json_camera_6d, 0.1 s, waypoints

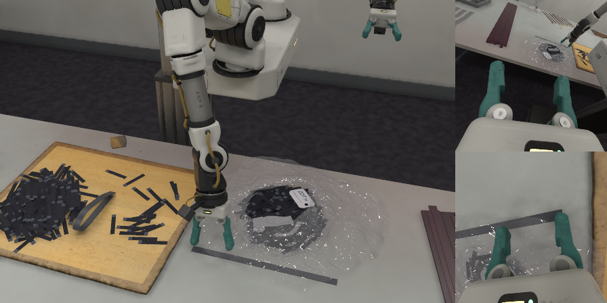R -33 192 1117, 1 96 29, -95 -8 31, 64. L 426 -324 1442, -20 74 -64, -98 -12 16, 72. Camera 838, 0 -81 -58
{"right": {"position": [-0.033, 0.192, 1.117], "rotation": [-0.319, 0.279, -0.906, -0.948, -0.081, 0.309], "gripper": 0.064}, "left": {"position": [0.426, -0.324, 1.442], "rotation": [-0.040, -0.661, -0.749, -0.979, -0.123, 0.161], "gripper": 0.072}}

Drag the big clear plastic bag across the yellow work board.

{"right": {"position": [-0.037, 0.208, 1.118], "rotation": [-0.324, 0.281, -0.903, -0.946, -0.089, 0.311], "gripper": 0.064}, "left": {"position": [0.426, -0.324, 1.441], "rotation": [-0.040, -0.662, -0.749, -0.979, -0.123, 0.161], "gripper": 0.072}}
